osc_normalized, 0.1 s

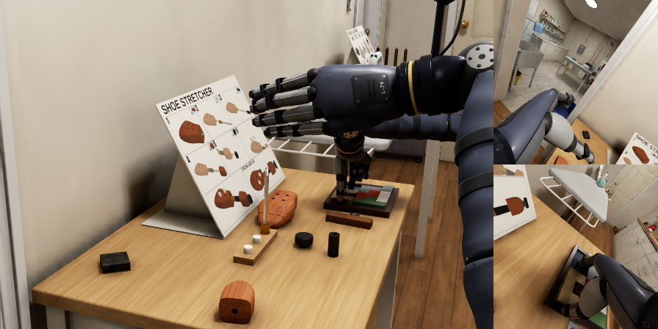R 299 -605 29, 1 1 -100, -38 -92 -1, 68, tips 15 5 124, 24 88 125, 6 88 125, -10 43 56, -22 41 51. L 497 -3 371, 42 -83 -36, -90 -43 -7, 96, tips 15 12 123, 21 -106 124, 4 -106 125, -13 -107 122, -28 -104 102. Base. Camera 600 750 518, -5 -95 -30, -100 5 2

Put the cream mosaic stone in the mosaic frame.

[0.000, 0.000, 0.000, 0.000, 0.000, 0.000, -0.14, -0.003, -0.078, 0.006, 0.000, 0.041, 0.000, 0.003, 0.041, 0.003, 0.000, 0.000, 0.000, 0.000, 0.000, 0.000, 0.000, 0.000, 0.000, 0.000, 0.000, 0.000, -1.00, 0.000, 0.000, 0.000, 0.000, 0.000, 0.000, 0.000, 0.000, 0.000, 0.000, 0.000, 0.000, 0.000, 0.000, 0.000, 0.000, 0.000, 0.000]
